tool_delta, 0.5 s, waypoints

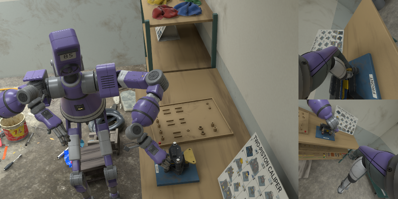R -469 925 1148, 1 100 0, 83 0 -56, 96, tips 15 -12 123, 21 106 124, 4 106 125, -13 107 122. L -7 1120 1128, 44 87 24, -54 4 84, 6, tips 14 -31 125, 16 -61 125, 6 -44 68, -10 -41 59. Base. Camera 2014, -4 55 83, 100 7 0

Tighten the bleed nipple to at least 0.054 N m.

R500500500500500500500 L501500499473497452501t501501500i499498500m500501503r500500504 B500500500
